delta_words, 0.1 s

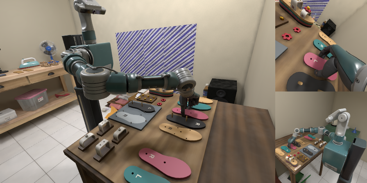R 209 365 571, 1 100 0, 56 -1 83, 52, tips 15 10 124, 24 77 125, 6 76 125, -10 41 66, -22 39 59. Base. Camera 390, -3 39 92, 100 9 0

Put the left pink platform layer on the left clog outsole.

R down 6 away 1 tipaway 0 close 15t500511499i499495500m500495499r500500499l500500500 B500500500
